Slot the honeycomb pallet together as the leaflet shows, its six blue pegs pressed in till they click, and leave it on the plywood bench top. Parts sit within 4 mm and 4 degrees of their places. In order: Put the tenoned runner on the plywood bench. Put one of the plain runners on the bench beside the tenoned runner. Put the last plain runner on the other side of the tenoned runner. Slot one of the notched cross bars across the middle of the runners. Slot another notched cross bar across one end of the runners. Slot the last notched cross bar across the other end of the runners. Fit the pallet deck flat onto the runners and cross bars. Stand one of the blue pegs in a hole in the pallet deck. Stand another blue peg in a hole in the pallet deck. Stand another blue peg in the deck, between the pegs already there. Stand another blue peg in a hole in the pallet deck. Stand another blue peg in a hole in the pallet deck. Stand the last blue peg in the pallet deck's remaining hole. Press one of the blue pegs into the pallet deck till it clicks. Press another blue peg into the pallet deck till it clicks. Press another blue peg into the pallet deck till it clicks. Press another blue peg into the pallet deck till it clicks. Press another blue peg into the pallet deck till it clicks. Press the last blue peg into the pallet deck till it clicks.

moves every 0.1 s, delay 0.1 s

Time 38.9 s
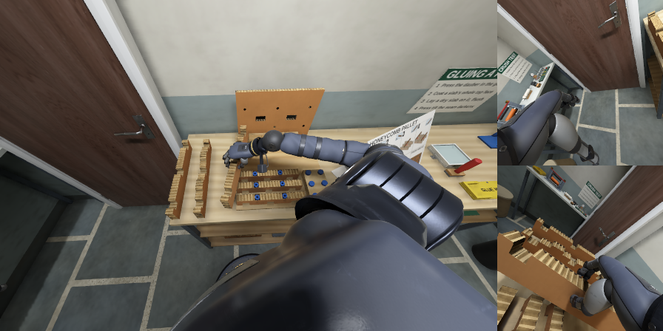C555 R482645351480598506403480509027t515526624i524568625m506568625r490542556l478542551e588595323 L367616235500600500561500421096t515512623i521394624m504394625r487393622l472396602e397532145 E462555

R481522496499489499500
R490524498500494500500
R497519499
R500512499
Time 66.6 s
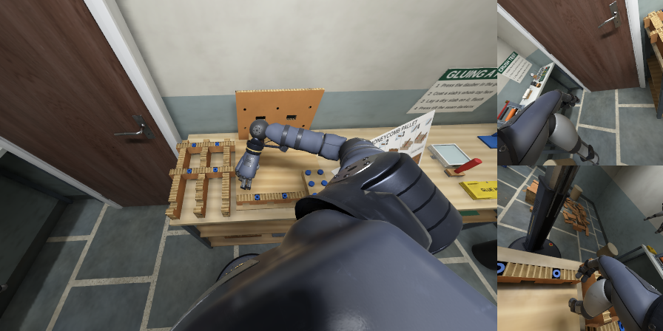C555 R504651335500600501464501407040t515519624i523574625m506574625r490540566l479539559e581595328 L367616235500600500561500421096t515512623i521394624m504394625r487393622l472396602e397532145 E462555

R517502486499482500500
R516503486499483499500
R514504487500484499500
R512505489500486500500
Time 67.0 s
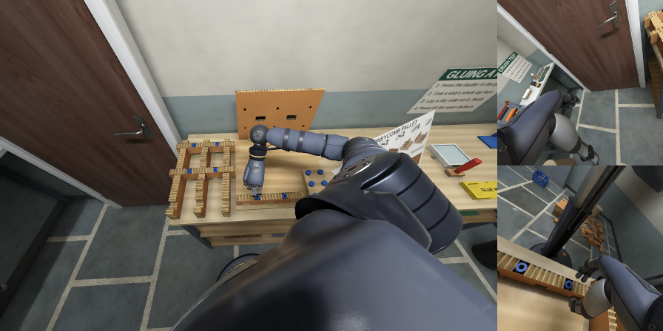C555 R511653328500600500491500400040t515519624i523574625m506574625r490540566l479539559e583594328 L367616235500600500561500421096t515512623i521394624m504394625r487393622l472396602e397532145 E462555

R509506492499489500500
R506506495500493499500
R503506498500497500500
R501504499
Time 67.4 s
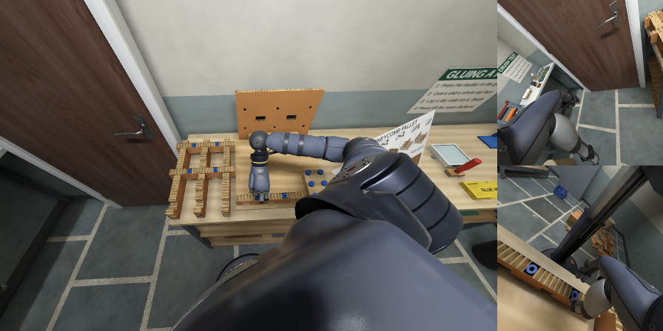C555 R515655325500600500505500400040t515519624i523574625m506574625r490540566l479539559e583594328 L367616235500600500561500421096t515512623i521394624m504394625r487393622l472396602e397532145 E462555

R500502500500500500500
R500501500
hold
hold
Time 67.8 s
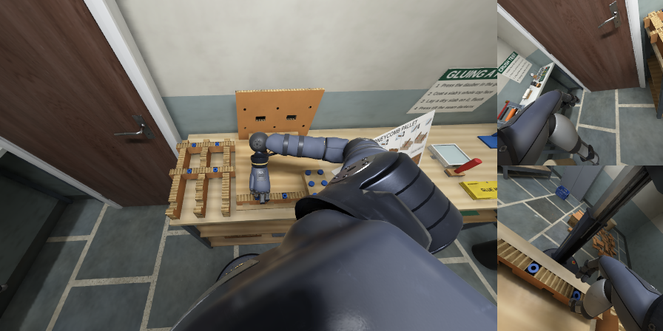C555 R515656325500600500505500400040t515519624i523574625m506574625r490540566l479539559e583594327 L367616235500600500561500421096t515512623i521394624m504394625r487393622l472396602e397532145 E462555

R501509500
R501519500
R500521500
R500518500500500499500
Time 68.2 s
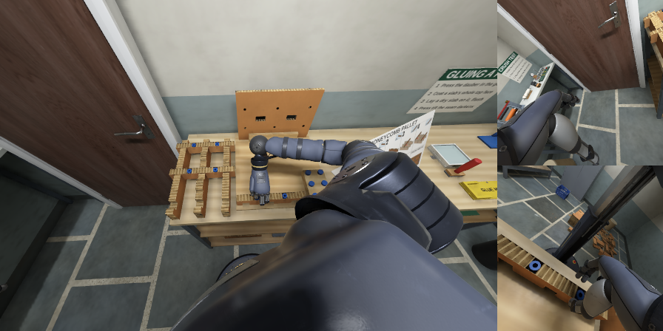C555 R515662325500600500505500400040t515519624i523574625m506574625r490540566l479539559e582597326 L367616235500600500561500421096t515512623i521394624m504394625r487393622l472396602e397532145 E462555

R500514500
R500511500
R501506500
hold
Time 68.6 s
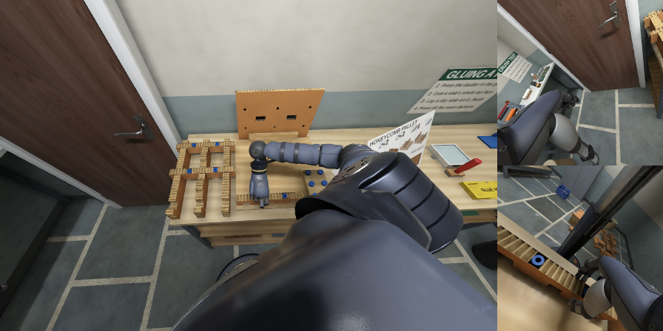C555 R516667325500600500505500400040t515519624i523574625m506574625r490540566l479539559e581599326 L367616235500600500561500421096t515512623i521394624m504394625r487393622l472396602e397532145 E462555

hold
hold
Rt500508500i500492500m500495500
Rt500510500i500490500
Rt500504500i500496500m500495500
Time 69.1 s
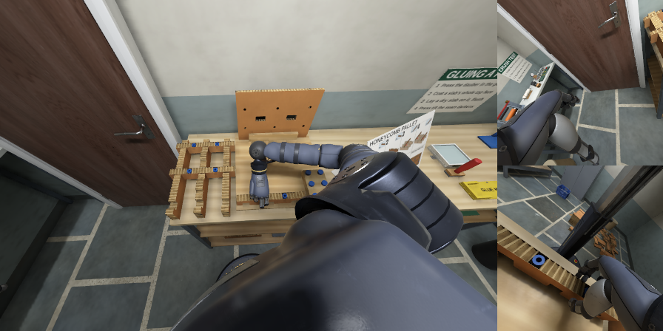C555 R516667325500600500505500400032t515523624i523570625m506571625r490540566l479539559e581598326 L367616235500600500561500421096t515512623i521394624m504394625r487393622l472396602e397532145 E462555

Rt500498500m500495500
Rt500501500i500499500m501500500
Rt501509498i500495499m500498499r500500499l500500499
Rt502517496i499491498m500495497r500500497l500500497
